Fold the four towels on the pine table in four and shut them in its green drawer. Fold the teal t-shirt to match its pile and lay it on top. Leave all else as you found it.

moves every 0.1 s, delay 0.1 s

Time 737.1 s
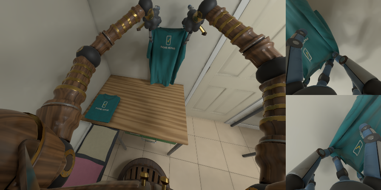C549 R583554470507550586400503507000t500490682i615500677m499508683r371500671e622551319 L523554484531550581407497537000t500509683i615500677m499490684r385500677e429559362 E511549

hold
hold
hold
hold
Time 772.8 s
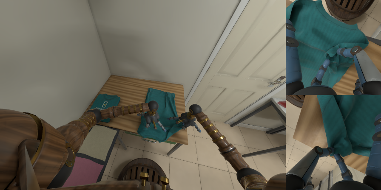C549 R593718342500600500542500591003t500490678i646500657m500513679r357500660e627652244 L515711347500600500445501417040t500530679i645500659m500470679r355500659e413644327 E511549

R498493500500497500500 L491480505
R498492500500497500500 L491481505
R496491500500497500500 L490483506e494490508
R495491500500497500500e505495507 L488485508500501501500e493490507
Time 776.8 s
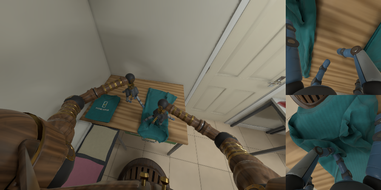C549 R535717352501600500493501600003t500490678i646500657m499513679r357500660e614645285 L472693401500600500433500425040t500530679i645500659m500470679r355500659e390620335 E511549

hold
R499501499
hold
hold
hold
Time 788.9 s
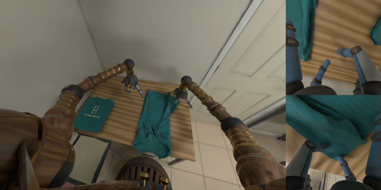C549 R586698398500600500559500581044t500468679i646500658m500532679r354500657e621626299 L471668411500600500433500425040t500530679i645500659m500470679r355500659e391606344 E511549

hold
Rt500504500m500496500
hold
Rt500504500
hold
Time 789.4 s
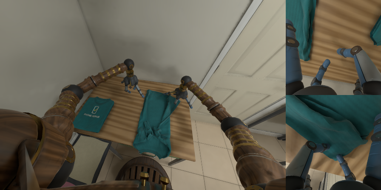C549 R586698398500600500559500581036t500472679i646500658m500528679r354500657e621626299 L471668411500600500433500425040t500530679i645500659m500470679r355500659e392606344 E511549

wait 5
Rt500505501m500496500
hold
Rt500506500m500496500
Rt500504499m500496500
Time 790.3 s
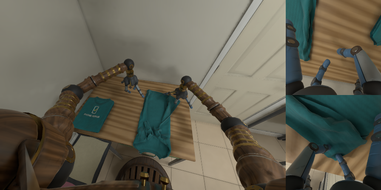C549 R586697398500600500559500581027t500477680i646500658m500524679r354500657e621626299 L471668411500600500433500425040t500530679i645500659m500470679r355500659e392606344 E511549

Rm500496500
Rm500496500
hold
hold
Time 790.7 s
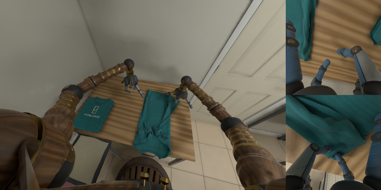C549 R586698398500600500559500581021t500480679i646500658m500520679r354500657e621626299 L471668411500600500433500425040t500530679i645500659m500470679r355500659e392606344 E511549

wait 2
Rt500506500m500496500
hold
Rt500506500m500496500
Rt500504500m500496500
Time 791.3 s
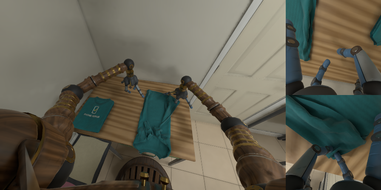C549 R586698398500600500559500581012t500485679i646500658m500517679r354500657e621626299 L471668411500600500433500425040t500530679i645500659m500470679r355500659e392606344 E511549

Rm500496500
hold
hold
hold
hold
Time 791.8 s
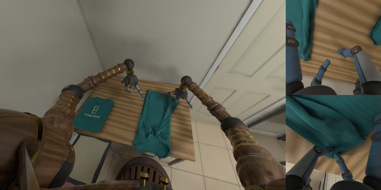C549 R586697398500600500559500581007t500487679i646500658m500513679r354500657e621626299 L471668411500600500433500425040t500530679i645500659m500470679r355500659e392606344 E511549

hold
hold
Rt500512494m500491495
hold
Rm500491495
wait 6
R503496499
R505493500500499500500
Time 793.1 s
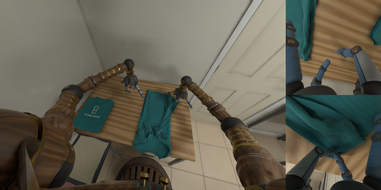C549 R586697398500600500559500581001t500491678i646500658m500511678r354500657e621626299 L471668411500600500433500425040t500530679i645500659m500470679r355500659e391606344 E511549

R508489501
R509487501500498500500
R507486503500497500500
R504486505500497500500e501487510
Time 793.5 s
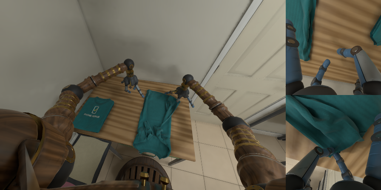C549 R589693398500600500557500582001t500491678i646500658m500511678r354500657e623623299 L471668411500600500433500425040t500530679i645500659m500470679r355500659e391606344 E511549

R501485506500496499500
R498485507500495500500
R495486508500495500500
R493487508500495500500
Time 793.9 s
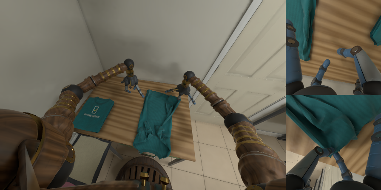C549 R589687402500600500552500586001t500491678i646500658m500512678r354500657e623618303 L471668411500600500433500425040t500530679i645500659m500470679r355500659e391606344 E511549

R490488508500495500500
R489490508500496500500
R487493508500496500500
R487494507501495500500
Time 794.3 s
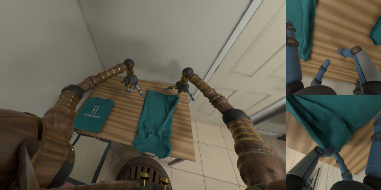C549 R585682406500600499546500589001t500491678i646500658m500512678r354500657e620615308 L471668411500600500433500425040t500530679i645500659m500470679r355500659e391606344 E511549

R486494507501495500500
R485494507500496500500
R485495506500496500500
R484498505501496500500e489493512
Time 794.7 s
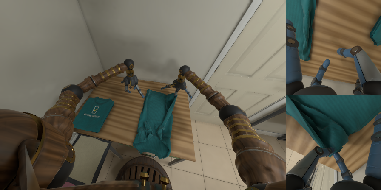C549 R578680410500600500539500592001t500491678i646500658m500512678r354500657e616613312 L471668411500600500433500425040t500530679i645500659m500470679r355500659e391606344 E511549

R484500505501496500500
R485502505500496500500
R486504505500496500500
R484505505501496500500
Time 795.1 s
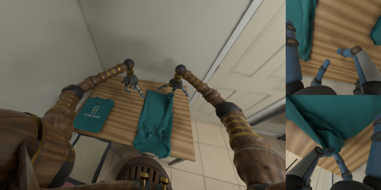C549 R572681412500600500533500594001t500491678i646500658m500512678r354500657e611611316 L471668411500600500433500425040t500530679i645500659m500470679r355500659e392606344 E511549

R485505504501497500500
R485506504500497500500
R486507504500496500500
R486508503501496500500
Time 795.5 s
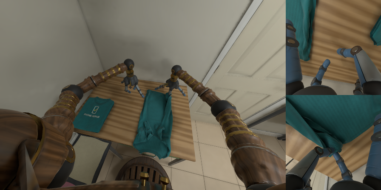C549 R565684415500600500528500596001t500491678i646500658m500512678r354500657e606612319 L472668411500600500433500425040t500530679i645500659m500470679r355500659e392606344 E511549

R488509502501497500500
R488511502500497501500
R489512502500497501500
R490512502501497500500
